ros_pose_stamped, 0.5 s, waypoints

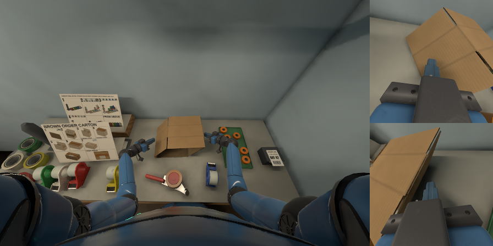R 613 -160 107, 63 59 -50, 55 -80 -26, 0. L 574 240 91, 71 -57 -41, -50 -82 28, 0. Base. Head 0 52. Camera 105 0 904, 61 0 -79, 0 -100 0
right_pose: {position: {x: 0.6133, y: -0.1603, z: 0.1069}, orientation: {x: -0.845, y: -0.196, z: -0.431, w: 0.251}}
right_gripper: {position: 0.0000}
left_pose: {position: {x: 0.5744, y: 0.2404, z: 0.0905}, orientation: {x: 0.827, y: -0.152, z: 0.476, w: 0.257}}
left_gripper: {position: 0.0000}
base: {forward: 0.0000, left: 0.0000, turn_left: 0.000}
head: {pan: 0.000, tilt: 0.909}

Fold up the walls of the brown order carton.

right_pose: {position: {x: 0.6040, y: -0.1199, z: 0.0821}, orientation: {x: -0.771, y: -0.213, z: -0.520, w: 0.299}}
right_gripper: {position: 0.0002}
left_pose: {position: {x: 0.5871, y: 0.2187, z: 0.0829}, orientation: {x: 0.784, y: -0.172, z: 0.533, w: 0.267}}
base: {forward: 0.0001, left: -0.0001, turn_left: 0.000}
